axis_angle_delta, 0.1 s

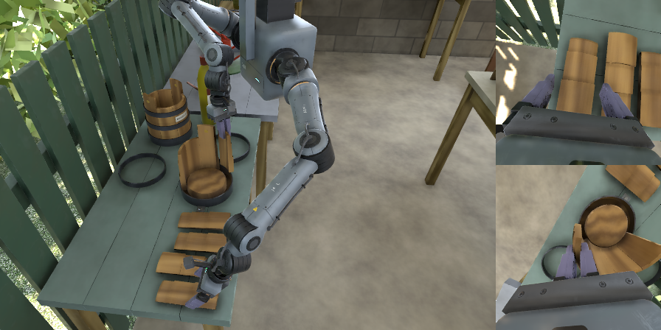R 268 162 220, -3 12 -99, 97 26 0, 14. L 537 617 55, 47 -29 -83, -53 -85 0, 86. Base. Camera 596 1142 970, -30 -69 -66, -92 40 -1

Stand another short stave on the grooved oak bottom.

right position: 0.7 0.2 -0.3; rotation: 0.00 0.01 1.00 0.2; gripper: 0.0
left position: 0.0 -0.1 -0.5; rotation: -0.02 0.06 1.00 0.5
base: 0.0 0.0 0.0
